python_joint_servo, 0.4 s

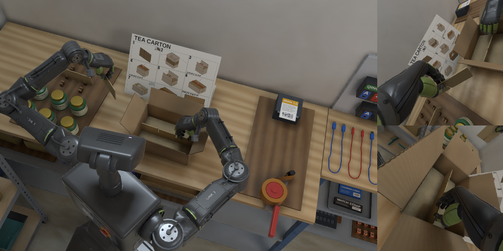R joints 88 8 -100 69 117 -60 -56, 472 75 90, 4 -11 -99, -32 94 -12, 18, tips 15 30 124, 21 63 126, 4 63 125, -12 64 121, -28 66 109. L joints 110 99 -88 112 96 -75 -1, 376 450 267, -1 1 -100, -96 27 1, 0, tips 15 -40 124, 24 -53 125, 6 -53 125, -10 -42 57, -22 -42 52. Torso joints 426. Base. Camera -219 -421 1582, 43 30 -85, 66 -75 7
right.servo_j([1.536, 0.135, -1.750, 1.212, 2.039, -1.052, -0.982])
right.gripper.move(0.018)
right.move_thumb(0.015, 0.030, 0.124)
right.move_index(0.021, 0.063, 0.126)
right.move_middle(0.004, 0.063, 0.125)
right.move_ring(-0.012, 0.064, 0.121)
right.move_little(-0.028, 0.066, 0.109)
left.servo_j([1.921, 1.729, -1.530, 1.961, 1.677, -1.311, -0.021])
left.gripper.move(0.000)
left.move_thumb(0.015, -0.040, 0.124)
left.move_index(0.024, -0.053, 0.125)
left.move_middle(0.006, -0.053, 0.125)
left.move_ring(-0.010, -0.042, 0.057)
left.move_little(-0.022, -0.042, 0.052)
torso.move(0.426)
base.move(0.000, 0.000, 0.000)

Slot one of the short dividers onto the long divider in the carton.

right.servo_j([1.532, 0.136, -1.751, 1.211, 2.039, -1.051, -0.985])
right.move_thumb(0.015, 0.029, 0.125)
right.move_ring(-0.012, 0.065, 0.121)
right.move_little(-0.028, 0.067, 0.109)
left.servo_j([1.869, 1.569, -1.515, 2.057, 1.751, -1.240, -0.023])
left.move_thumb(0.016, -0.051, 0.120)
left.move_index(0.022, -0.047, 0.123)
left.move_middle(0.006, -0.048, 0.123)
left.move_little(-0.021, -0.042, 0.051)
